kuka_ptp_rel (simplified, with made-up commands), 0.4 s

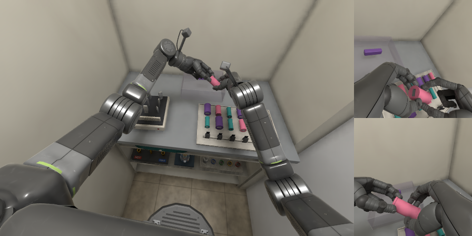R joints 35 12 -28 103 2 -71 77, 601 -81 233, 46 52 -72, 84 -53 16, 26, tips 15 28 124, 24 69 125, 6 68 125, -10 43 56, -22 42 51. L joints 65 0 -22 39 70 -74 26, 623 -44 248, -42 -79 -45, -90 29 33, 23, tips 15 -29 124, 24 -67 125, 6 -67 125, -10 -40 60, -21 -39 55. Torso joints 396. Base. Head 9 51. Camera 69 12 642, 62 10 -78, 16 -99 0

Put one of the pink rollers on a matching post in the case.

R: PTP_REL {A1 -0.65, A2 0.77, A3 0.44, A4 1.04, A5 0.52, A6 -0.13, A7 -0.21}
R: GRIP(27.4)
R: SET_thumb({thumb_x 0.0, thumb_y -7.1, thumb_z 1.0})
R: SET_index({index_x 0.2, index_y 4.1, index_z 1.1})
R: SET_middle({middle_x 0.1, middle_y 4.8, middle_z 0.4})
L: PTP_REL {A1 0.83, A2 0.12, A3 0.24, A4 -1.30, A5 0.27, A6 -0.26, A7 -0.74}
L: GRIP(8.5)
L: SET_ring({ring_x 0.1, ring_y -0.8, ring_z -1.3})
L: SET_little({little_x -0.4, little_y -1.1, little_z -1.9})
